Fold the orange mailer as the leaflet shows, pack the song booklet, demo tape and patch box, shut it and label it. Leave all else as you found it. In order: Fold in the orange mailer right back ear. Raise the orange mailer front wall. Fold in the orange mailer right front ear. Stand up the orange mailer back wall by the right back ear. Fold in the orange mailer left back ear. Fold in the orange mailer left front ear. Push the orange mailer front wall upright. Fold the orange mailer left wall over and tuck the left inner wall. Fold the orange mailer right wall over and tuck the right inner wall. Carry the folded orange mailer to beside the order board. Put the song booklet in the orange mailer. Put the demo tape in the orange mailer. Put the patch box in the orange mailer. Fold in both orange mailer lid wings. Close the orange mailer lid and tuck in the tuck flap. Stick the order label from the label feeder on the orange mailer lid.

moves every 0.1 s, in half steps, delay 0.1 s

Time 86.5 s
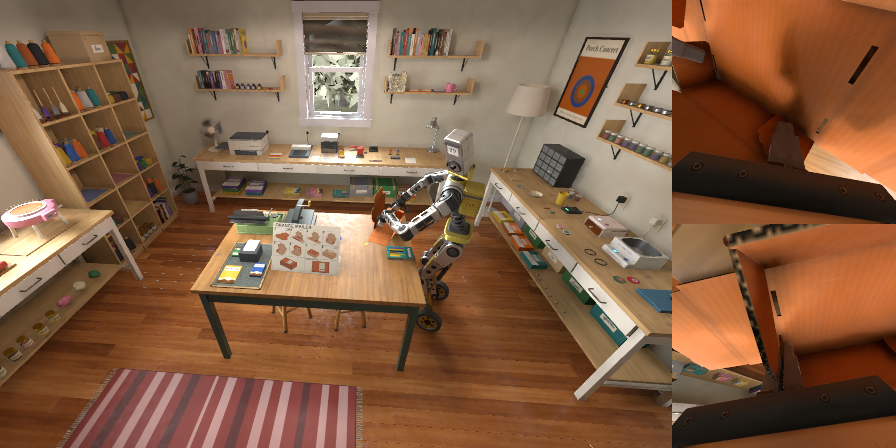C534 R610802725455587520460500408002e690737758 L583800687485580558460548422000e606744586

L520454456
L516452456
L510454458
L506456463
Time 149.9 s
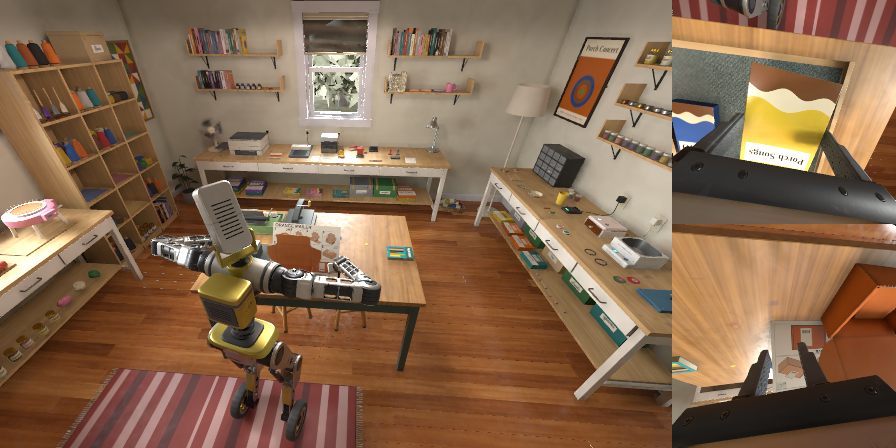C534 R501772535487579560402500479038e534707437 L345790559500600500403500524105e291712516

L591470468500544500500e530518539
L595478463500542500500
L595480463500540500500
L596482461499540498500
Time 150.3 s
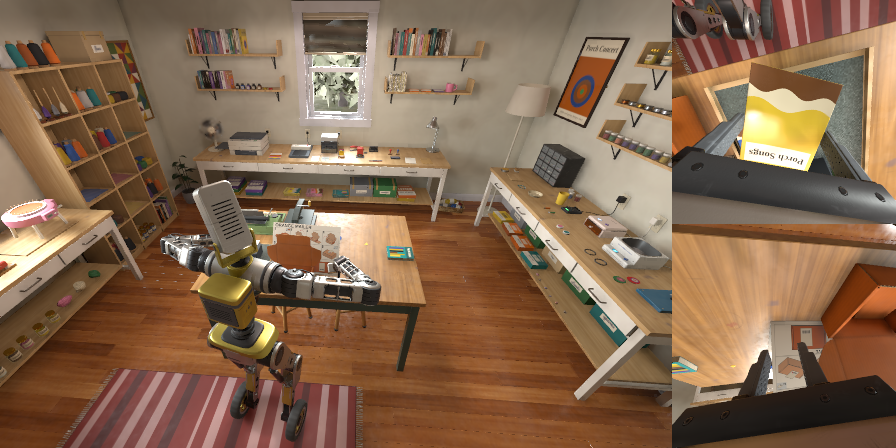C534 R501772535487579560402500479038e534708437 L364783552499600500416499554105e297716523

L596482461499540498500
L594484462500540500500
L596482465500540500500
L599482473499540498500
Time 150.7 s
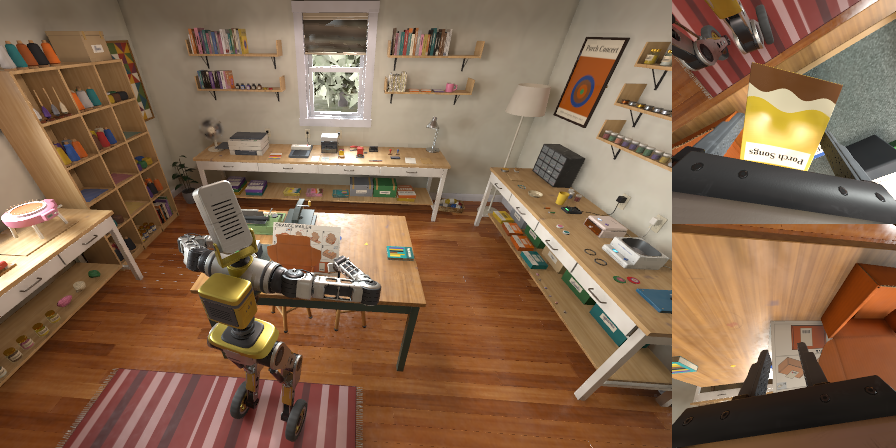C534 R501772535487579560402500479038e534708437 L385780543500600500436500577105e311724534

L601482481499540498500
L602484489500540500500e607504541
L601486498500538500500
L602488509500538500500
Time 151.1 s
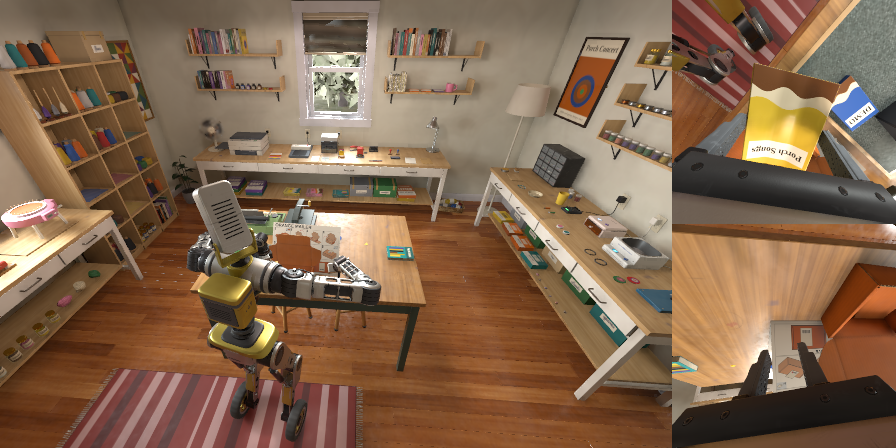C534 R501772535487579560402500479038e534707437 L407776540500600500462500593101e332727544

L602490515499538498500
L601498517499540498500
L596510520502542499507
L569530518502540499500
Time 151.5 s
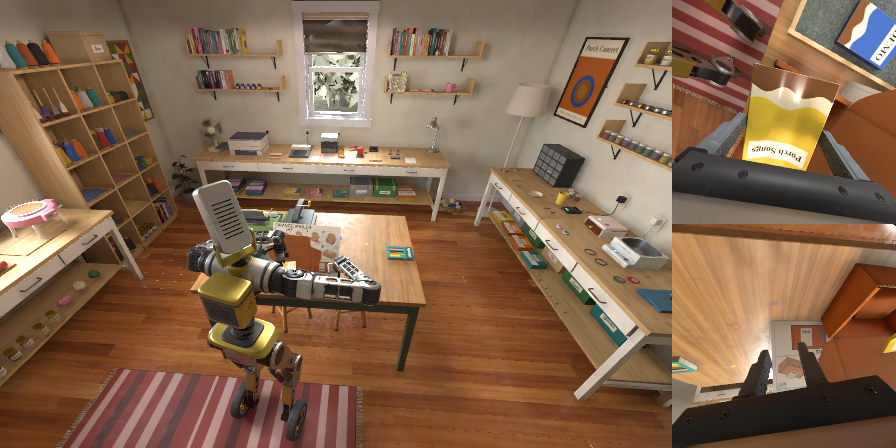C534 R501772535487579560402500479038e534707437 L429775543500600499491501600101e354726548

L540546513501534497500
L518538507501520497500
L506520504502510499500
L503508501500504500500
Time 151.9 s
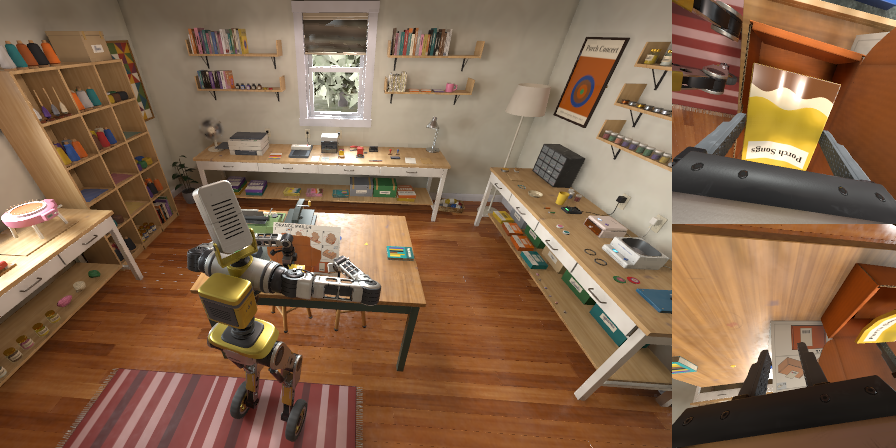C534 R501772535487579560402500479038e534707437 L437782546500600500512500599102e365727547

hold
hold
L500500500
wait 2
L501512502
L500526504
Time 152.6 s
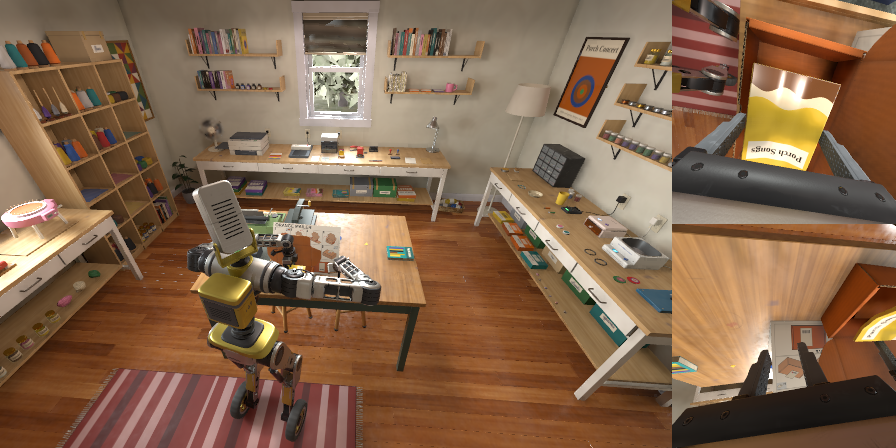C534 R501772535487579560402500479038e534707437 L437783546500600500513500599102e365728547

L499546503
L500562500
L500570500
L500568500500502500510
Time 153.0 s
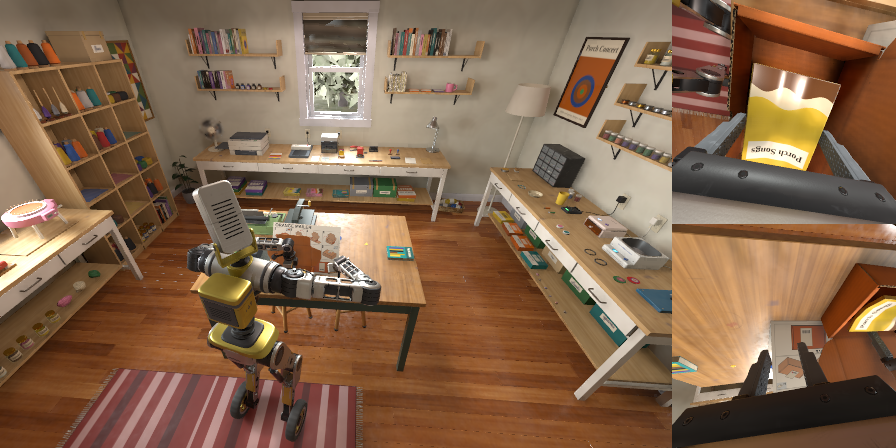C534 R501772535487579560402500479038e534707437 L437793546500600500513500599102e365732545

L500550500
L500528500e503506497
L500518500e502500499
L500514500
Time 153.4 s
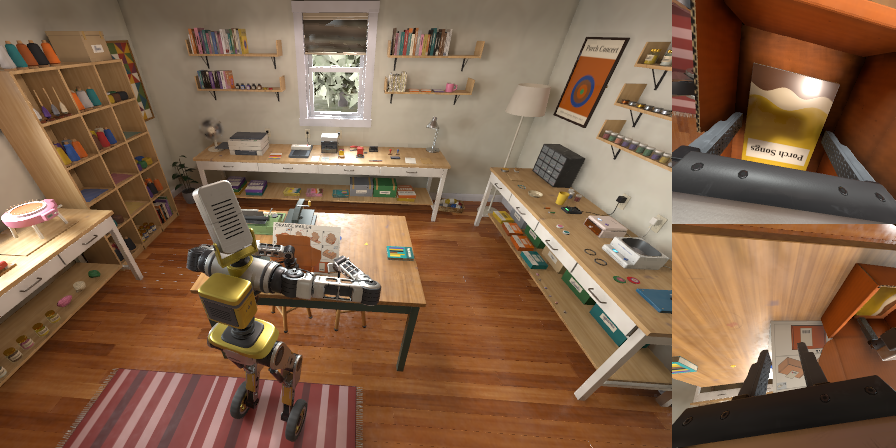C534 R501772535487579560402500479038e534707437 L437804546500600500514500599110e366736542

L500510500500500500493
hold
hold
L500500500500498500505
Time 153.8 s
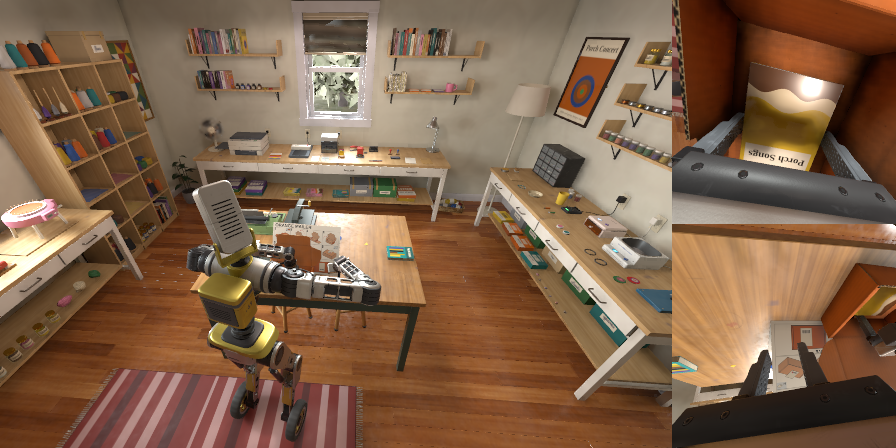C534 R501772535487579560402500479038e534707437 L437806546500600500514500599105e367737542

hold
hold
hold
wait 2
L500456500
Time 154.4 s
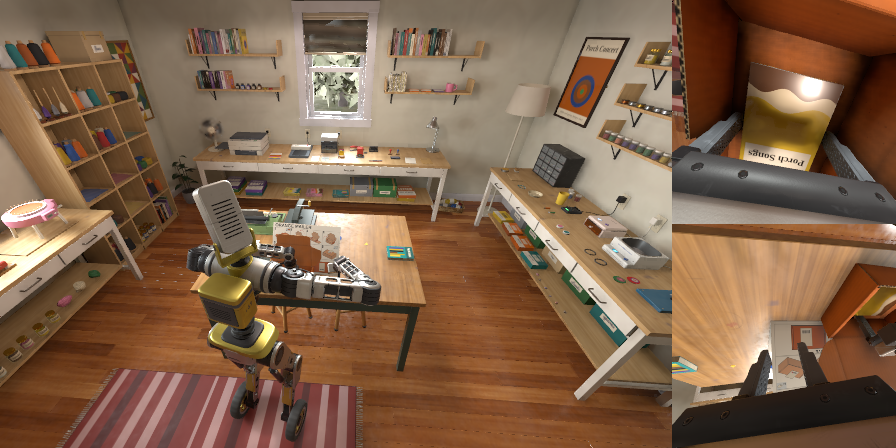C534 R501772535487579560402500479038e534707437 L437806546500600500513500599110e367737542

L500414500
L498398501500494500500
L493408499500484500500
L473428498500468500500
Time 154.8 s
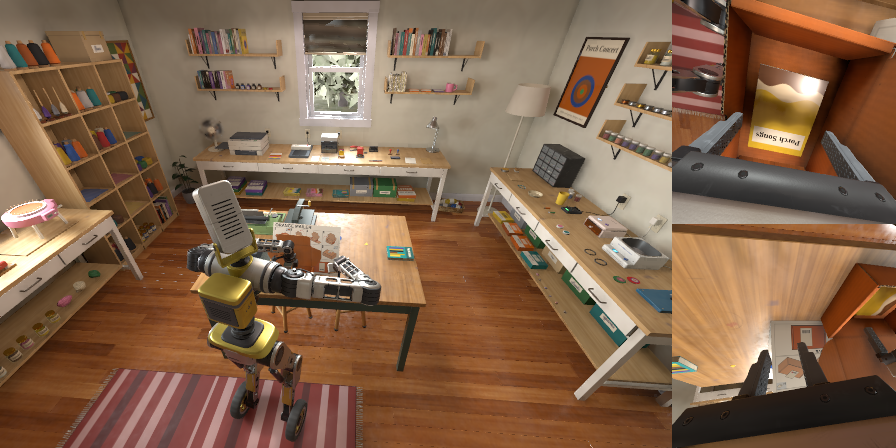C534 R501772535487579560402500479038e534707437 L437791546500600500511500599110e365731545

L451452497500454500500
L428476500498446501500
L414490502498446501476e418500501
L407496507500446500500e409498496
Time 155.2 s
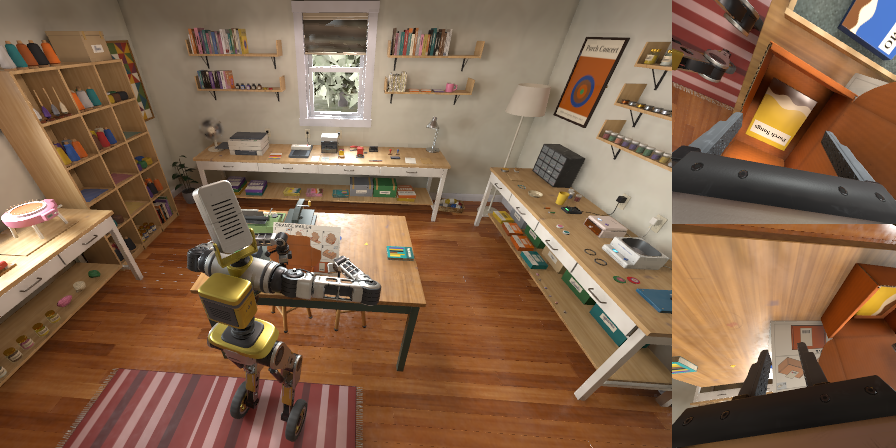C534 R501772535487579560402500479038e534707437 L427780546500600500480500598110e355729547

L408498513500446500500e410498489
L412500523498446501500
L416498532498446501500
L421498538499446503500
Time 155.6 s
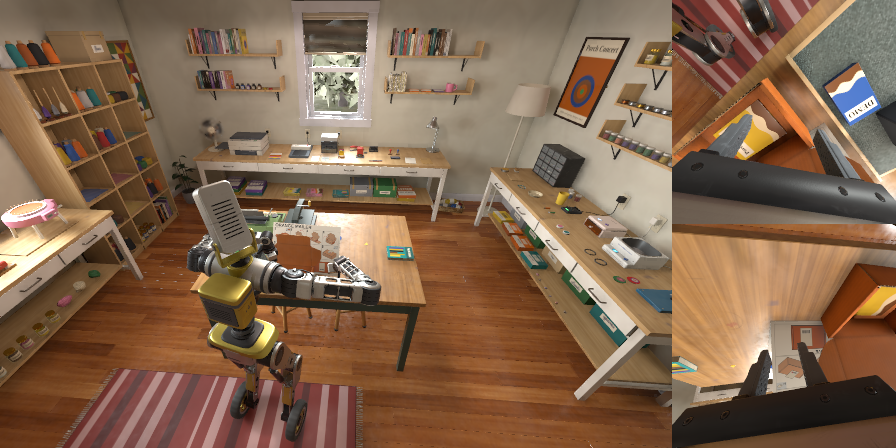C534 R501772535487579560402500479038e534707437 L408779549501600500443500582086e335728545

L427498547501446502500
L432500555500448500500
L438502557500448500500
L447514553500446500500
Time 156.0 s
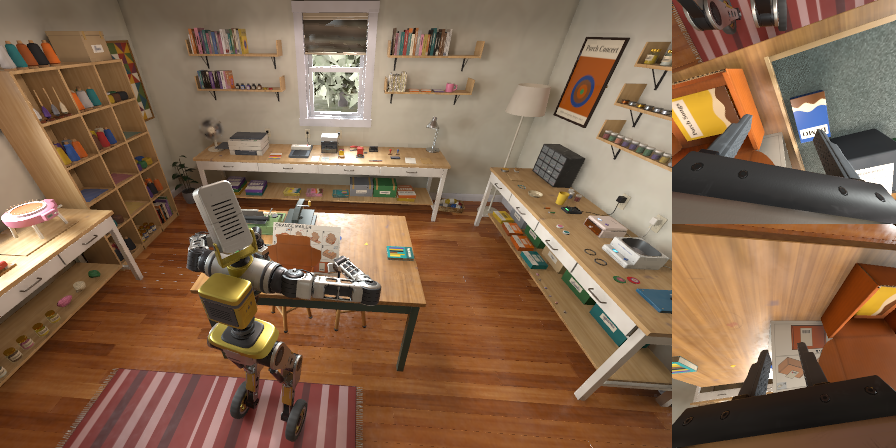C534 R501772535487579560402500479038e534707437 L391779559500600500415500553086e322726540

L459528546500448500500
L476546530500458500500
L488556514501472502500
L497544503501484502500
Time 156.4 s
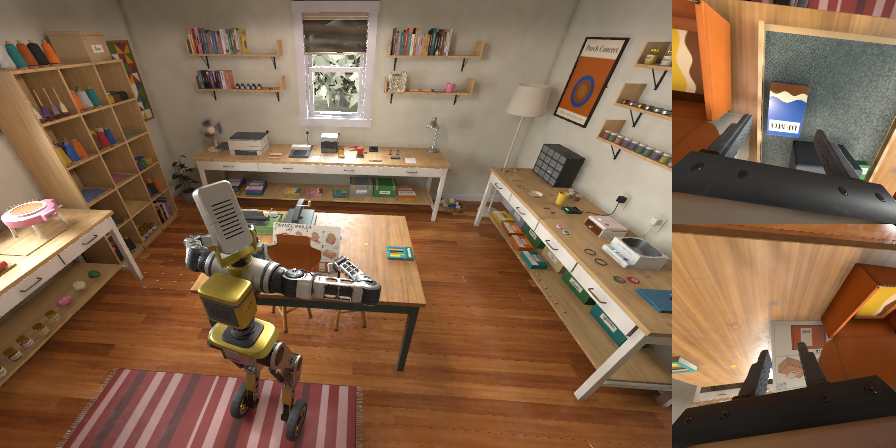C534 R501772535487579560402500479038e534707437 L382784568500600500402501518086e317727537

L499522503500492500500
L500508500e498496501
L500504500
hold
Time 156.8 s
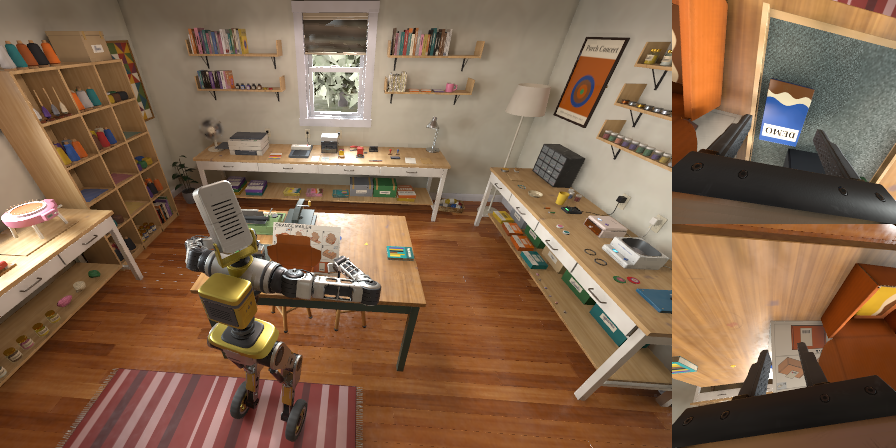C534 R501772535487579560402500479038e534707437 L382791569500600500401500510086e318729537

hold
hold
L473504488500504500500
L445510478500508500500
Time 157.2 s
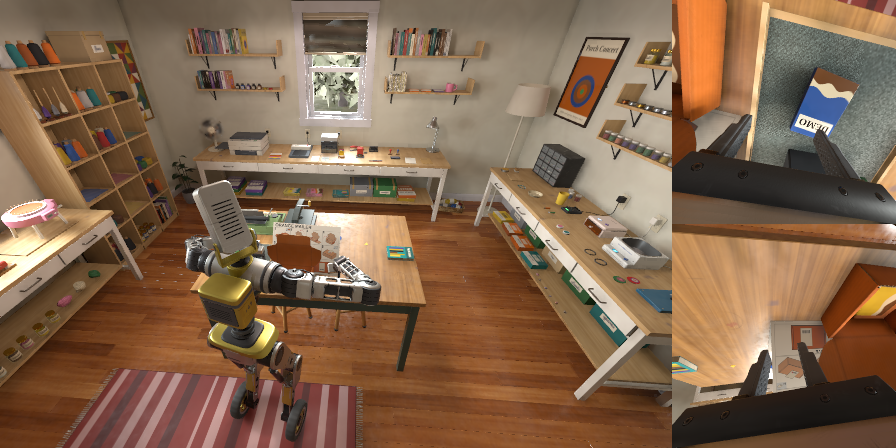C534 R501772535487579560402500479038e534707437 L382791569500600500401500510086e318729537

L435512476500510500500
L445510478500510500500
L465508485500508500500
L483504492
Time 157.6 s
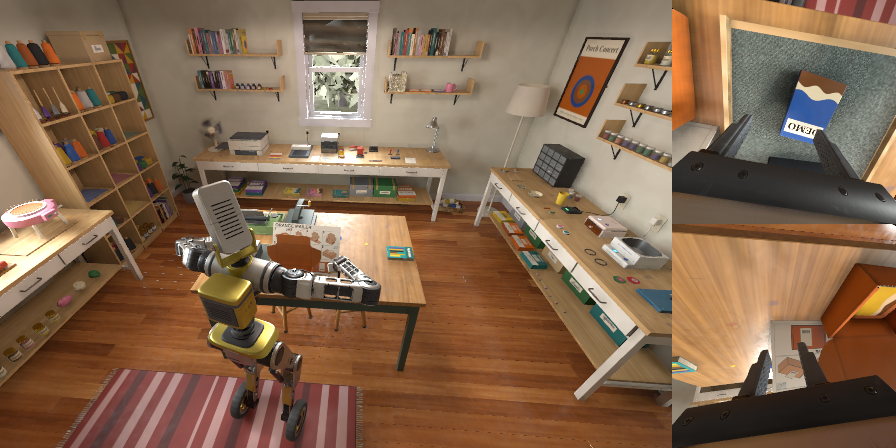C534 R501772535487579560402500479038e534707437 L370793564500600500401500517086e307726530

L494502496
L496500500
hold
L500500500
